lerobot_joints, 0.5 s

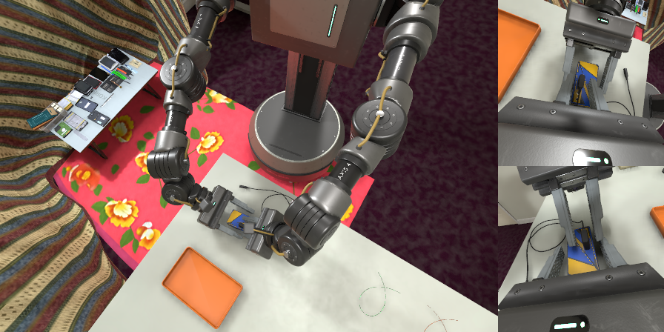R joints 80 0 -86 26 -49 47 -142, 694 53 816, 1 89 -45, 100 -1 1, 68. L joints 91 5 -103 28 -59 51 -143, 706 62 843, 0 -70 -71, -100 1 -1, 29. Torso joints 581. Camera 790 176 1578, -32 -22 -92, -42 91 -8
{"right_j1.pos": 79.8, "right_j2.pos": 0.1, "right_j3.pos": -85.7, "right_j4.pos": 25.7, "right_j5.pos": -48.8, "right_j6.pos": 47.2, "right_j7.pos": -142.1, "right_grip.pos": 61, "left_j1.pos": 91.0, "left_j2.pos": 5.4, "left_j3.pos": -102.6, "left_j4.pos": 27.8, "left_j5.pos": -59.4, "left_j6.pos": 51.2, "left_j7.pos": -143.4, "left_grip.pos": 26, "t1.pos": 581.2}

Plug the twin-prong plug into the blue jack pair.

{"right_j1.pos": 80.5, "right_j2.pos": 2.1, "right_j3.pos": -83.9, "right_j4.pos": 28.1, "right_j5.pos": -51.0, "right_j6.pos": 45.9, "right_j7.pos": -142.6, "right_grip.pos": 72, "left_j1.pos": 92.0, "left_j2.pos": 6.4, "left_j3.pos": -103.4, "left_j4.pos": 28.5, "left_j5.pos": -60.0, "left_j6.pos": 52.5, "left_j7.pos": -143.4, "left_grip.pos": 31, "t1.pos": 581.5}
